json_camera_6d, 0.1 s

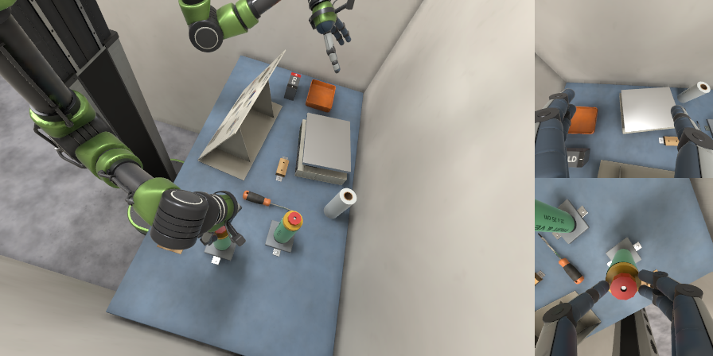R -119 123 608, -14 45 88, -70 58 -40, 39, tips 0 -29 145, 12 28 147, -12 27 146. L 226 -388 747, 57 55 61, -31 83 -46, 126, tips 0 75 145, 12 -74 147, -12 -74 147. Base. Camera 815, 13 -45 -88
{"right": {"position": [-0.119, 0.123, 0.608], "rotation": [0.698, 0.676, -0.236, -0.703, 0.585, -0.405], "gripper": 0.039, "thumb": [0.000, -0.029, 0.145], "index": [0.012, 0.028, 0.147], "middle": [-0.012, 0.027, 0.146]}, "left": {"position": [0.226, -0.388, 0.747], "rotation": [0.763, -0.078, -0.642, -0.305, 0.832, -0.463], "gripper": 0.126, "thumb": [0.000, 0.075, 0.145], "index": [0.012, -0.074, 0.147], "middle": [-0.012, -0.074, 0.147]}, "base": [0.000, 0.000, 0.000]}

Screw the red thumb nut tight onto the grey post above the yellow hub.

{"right": {"position": [-0.119, 0.123, 0.608], "rotation": [0.696, 0.678, -0.235, -0.705, 0.583, -0.405], "gripper": 0.027, "thumb": [0.000, -0.021, 0.146], "index": [0.012, 0.019, 0.147], "middle": [-0.012, 0.019, 0.147]}, "left": {"position": [0.227, -0.388, 0.747], "rotation": [0.762, -0.078, -0.643, -0.305, 0.832, -0.463], "gripper": 0.126, "thumb": [0.000, 0.075, 0.145], "index": [0.012, -0.074, 0.147], "middle": [-0.012, -0.074, 0.147]}, "base": [0.000, 0.000, 0.000]}
